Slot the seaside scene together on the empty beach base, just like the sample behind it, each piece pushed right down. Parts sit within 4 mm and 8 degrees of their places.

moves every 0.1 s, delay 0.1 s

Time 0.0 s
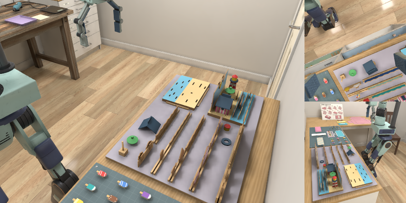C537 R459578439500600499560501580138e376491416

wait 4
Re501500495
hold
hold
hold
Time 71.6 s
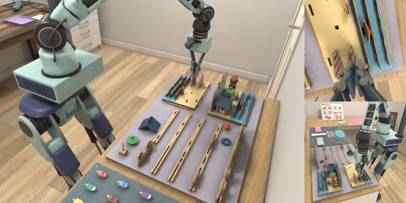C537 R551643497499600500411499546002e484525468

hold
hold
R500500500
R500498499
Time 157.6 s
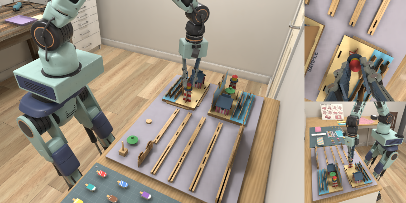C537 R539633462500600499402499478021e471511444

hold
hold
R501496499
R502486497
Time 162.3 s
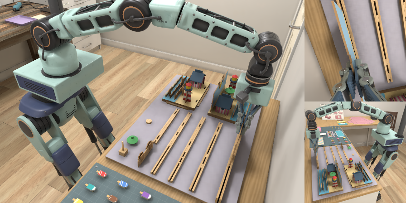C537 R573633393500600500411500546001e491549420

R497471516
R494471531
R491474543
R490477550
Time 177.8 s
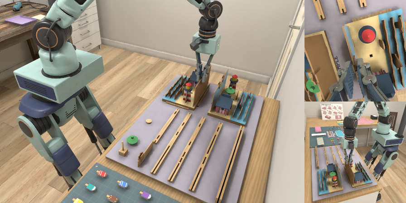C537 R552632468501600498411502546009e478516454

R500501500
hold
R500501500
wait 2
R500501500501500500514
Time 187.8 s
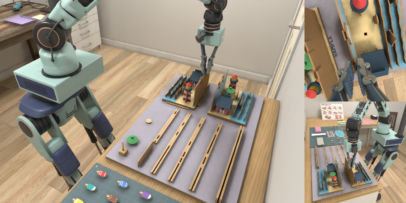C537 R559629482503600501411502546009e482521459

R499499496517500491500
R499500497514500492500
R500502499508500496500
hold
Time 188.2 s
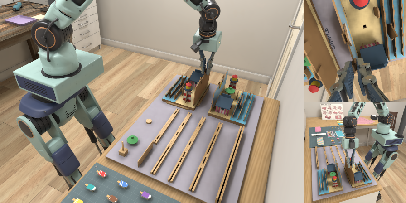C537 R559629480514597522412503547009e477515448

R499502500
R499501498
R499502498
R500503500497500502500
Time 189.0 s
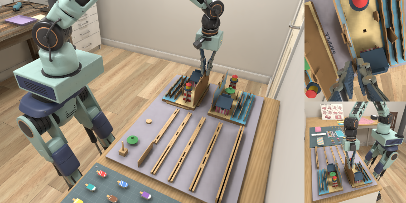C537 R559631481506599508411501546009e480518453

R501503502492500503500
R501504501497500501500
R501503500500500501500
R501502500501500501500
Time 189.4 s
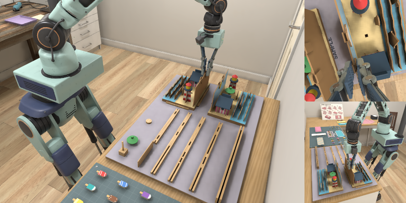C537 R560631481501600498411502546009e483522461

R500501500501500501500
hold
hold
R500501500500500500511
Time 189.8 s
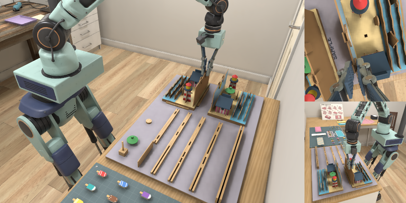C537 R560631481500600499411501546009e484523461

hold
hold
R501500501
R501498501
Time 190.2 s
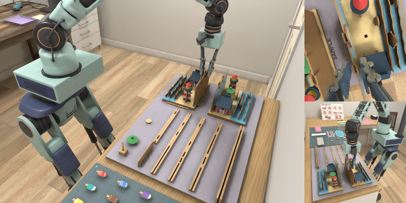C537 R559632481500600498411501546020e484523461

R500491501
R499482500
R496479496
R492481490501501500500
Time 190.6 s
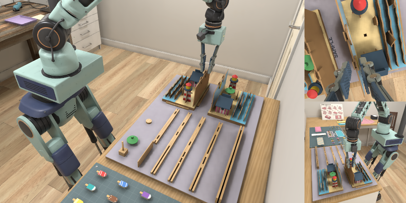C537 R559627481500600498411501546020e482522461

R481487479501503500500
R471493469500504500500
R465499462500505500500
R463502459500506501500
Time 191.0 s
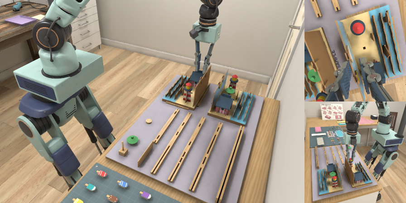C537 R550622471501600499414501550020e475513456

R463504459500506501500
R463505459500505501500
R462505459500505501500
R463505459500506501500
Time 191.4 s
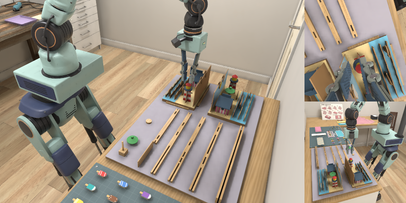C537 R534624453500600500418500557020e463504449

R463505459500506501500
R463505459499505501500
R462505458499506501500
R463504459500506500500
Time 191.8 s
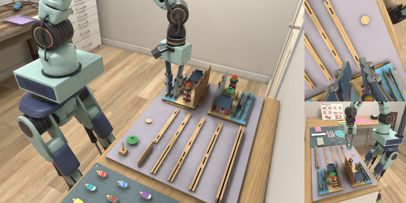C537 R517626436500600500423500564020e453499444

R463504459500505500500
R462505459500505501500
R463505459500506501500
R463506458499506501500
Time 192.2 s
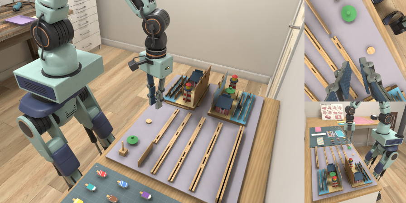C537 R501628418500600500429500570020e444495439

R463508459499505501500
R465511461500505501500
R468515464500505500500
R471518468499505500500
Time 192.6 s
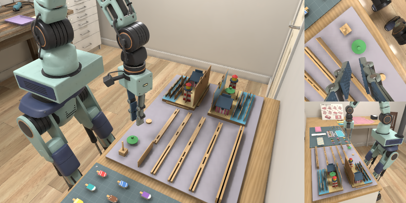C537 R485632401500600501435499576020e439495434

R476519475499504501500
R483520481
R490522489499501501500
R495522494499501500500
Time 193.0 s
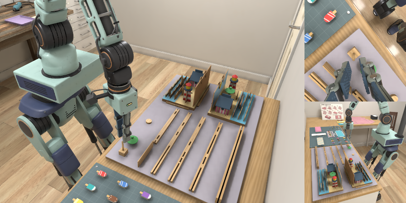C537 R476641391499600501438499579020e441498426

R497518498e512508492
R499512500
R500506501
hold
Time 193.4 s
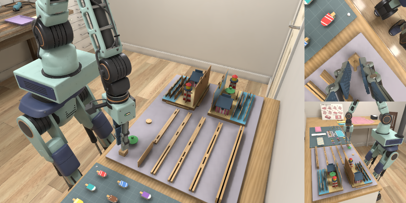C537 R475648390499600500439499579020e445501422

hold
hold
R501500500500500500480
hold
R500500500
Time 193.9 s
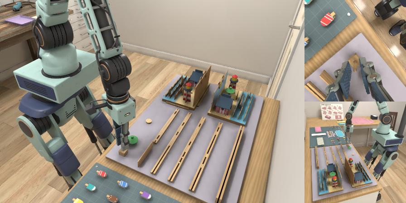C537 R475648390500600500439500579019e446502421

hold
hold
hold
hold
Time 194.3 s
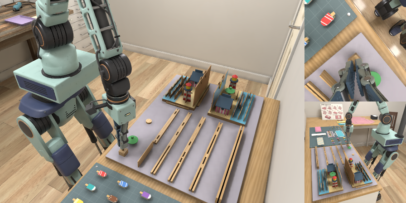C537 R475648390500600500439500579004e446502421

hold
R500494500
R500485500
R501477501
R503472504
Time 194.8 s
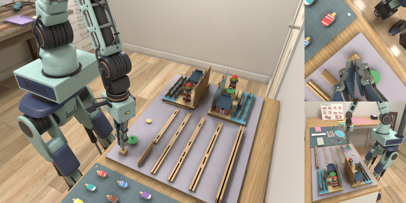C537 R475645390500600500439500579004e444500423

R509470510501501500500
R515471518501503501500
R522474527501504501500
R529477536501505500500
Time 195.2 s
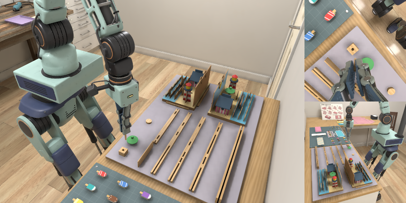C537 R478633394499600500440499580004e438495432

R533483541501506500500
R534489543501506500500
R534493543501506500500
R535493543501506500500
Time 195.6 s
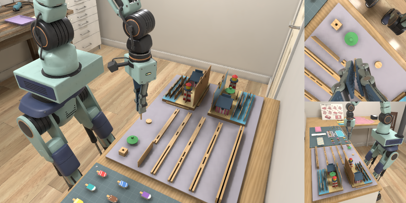C537 R492625411499600500447499585004e438493440

R534494543501506500500
R535493544501506500500
R534493543501506500500
R535493544501506500500
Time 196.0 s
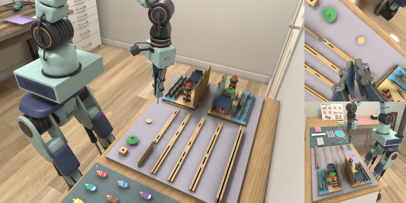C537 R507622429498600501455499589004e444494444

R535493543501506500500
R535493543501507500500
R534494543501507499500
R535494544501506499500
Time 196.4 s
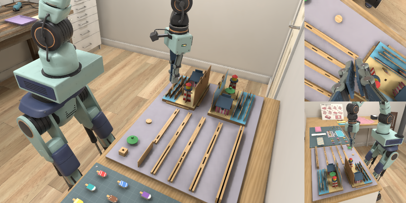C537 R522618448497600501464498593004e452498449

R534497542501505500500
R533503541501506500500
R530512537501506499500
R525521531501504499500
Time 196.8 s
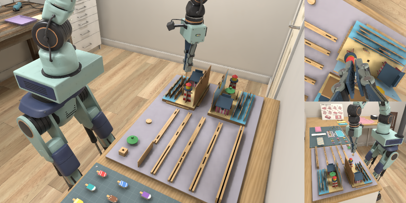C537 R537617466497600502473497596004e463504455

R518528521501503499500
R510533512
R504533505
R501532501
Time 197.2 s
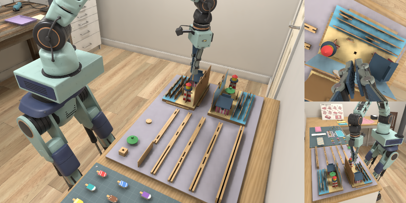C537 R546629476498600503478497597004e474512459

R500528500
R499521500
R499514500
R500508499
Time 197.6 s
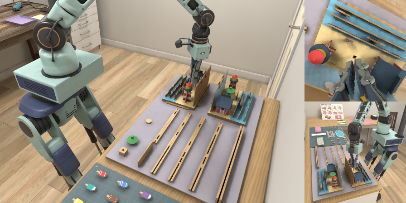C537 R546641477498600503478497597004e479517460

R500505499
hold
hold
hold
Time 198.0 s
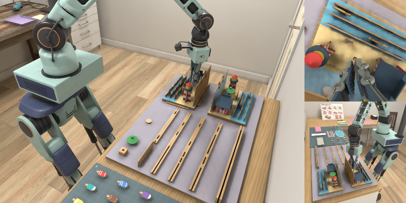C537 R546643477498600503478497597004e480519460

R500500500
R500502500500501500500
R500503500
R500503500
R500503500
R500503500
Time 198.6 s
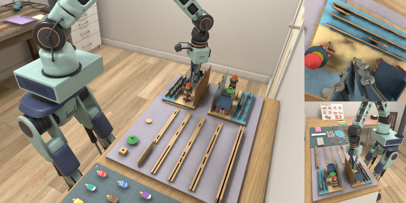C537 R546644477498600503479497598004e480519460

R500503500
R500503501
R499503501
R499503501
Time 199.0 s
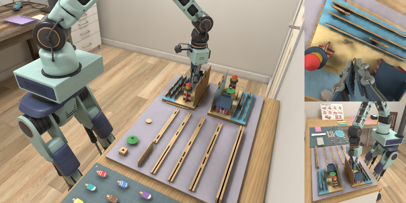C537 R546645477499600503479497598004e481520460

R499503501500500500500
R500504501
R500504501
hold
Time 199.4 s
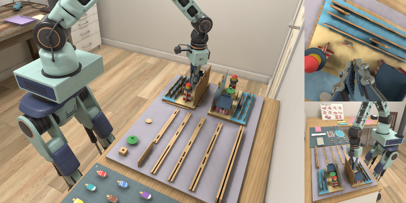C537 R546647477499600503479497598004e481520461

R500500501
hold
hold
R500500500500500500518
hold
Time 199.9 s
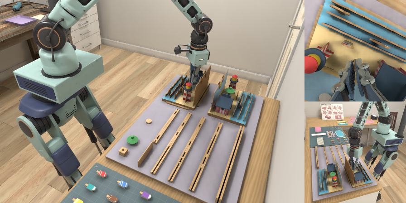C537 R546647477499600503479497598004e481520461

hold
hold
hold
hold
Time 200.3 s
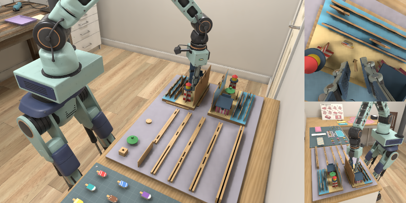C537 R546647477499600503479497598024e481520461

R500495500
R500484500
R500471499
R498459497
